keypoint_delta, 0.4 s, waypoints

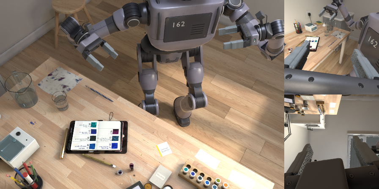R -131 823 808, 74 44 -52, 48 19 85, 94. L 342 750 869, -97 22 -2, 2 15 99, 94. Camera 1137, 1 79 61, 100 -1 0

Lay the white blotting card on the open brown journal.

R500492500 L500492500
